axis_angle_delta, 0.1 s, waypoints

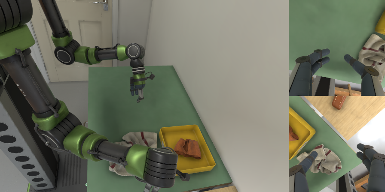R 462 -431 1023, 0 0 -100, -64 -76 0, 100, tips 0 -59 146, 12 58 147, -12 58 146. L 468 -3 992, 0 0 -100, 17 -98 0, 36, tips 0 27 145, 12 -26 147, -12 -26 146. Base. Camera 290 -653 1664, 23 68 -70, 97 -21 12

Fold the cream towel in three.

right position: -0.4 0.6 -0.5; rotation: 0.92 -0.39 -0.07 0.1; gripper: 9.2; thumb: 0.0 0.7 0.0; index: 0.0 -0.8 0.0; middle: 0.0 -0.8 0.0
left position: 0.3 -1.1 -0.5; gripper: 4.0; thumb: 0.0 0.4 0.0; index: 0.0 -0.4 0.0; middle: 0.0 -0.4 0.0
base: 0.0 0.0 0.0
